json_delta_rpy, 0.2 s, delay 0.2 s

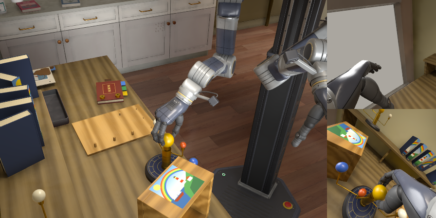R 498 -184 153, 13 -4 -99, 93 -34 13, 38, tips 8 19 123, 25 71 125, 6 73 125, -10 43 56, -22 41 51. L 582 243 388, 52 -5 -85, -58 -76 -31, 96, tips 15 12 123, 21 -106 124, 4 -106 125, -13 -107 122, -28 -104 102. Base. Camera 1170 270 847, -67 -47 -58, -58 82 1

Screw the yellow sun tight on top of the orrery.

{"right": {"position": {"x": -0.6, "y": 0.3, "z": 1.7}, "grip": 0.50, "thumb": {"thumb_x": 0.9, "thumb_y": -3.5, "thumb_z": 0.0}, "index": {"index_x": -0.4, "index_y": 4.6, "index_z": 0.1}, "middle": {"middle_x": 0.0, "middle_y": 4.1, "middle_z": 0.1}, "ring": {"ring_x": 0.1, "ring_y": -0.6, "ring_z": 1.1}}, "left": {"position": {"x": -0.4, "y": -0.3, "z": 0.3}}}
